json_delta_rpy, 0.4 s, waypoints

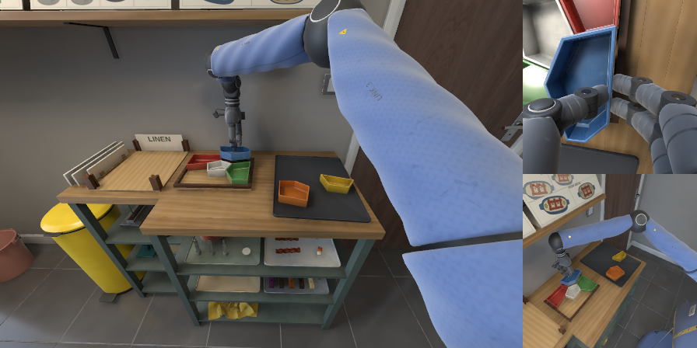R 949 -49 93, -10 2 -100, 97 -21 -10, 0, tips 0 -11 175, 15 10 177, -15 10 177. Base. Head -11 34. Camera 145 -19 478, 81 -15 -56, -19 -98 0

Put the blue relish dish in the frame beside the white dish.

{"arm": {"position": {"x": -1.8, "y": -1.3, "z": -28.8}, "rotation": {"roll": -0.1, "pitch": -0.9, "yaw": -0.5}, "thumb": {"thumb_x": 0.0, "thumb_y": 21.8, "thumb_z": -12.2}, "index": {"index_x": 0.0, "index_y": -17.9, "index_z": -8.1}, "middle": {"middle_x": 0.0, "middle_y": -17.4, "middle_z": -8.4}}}
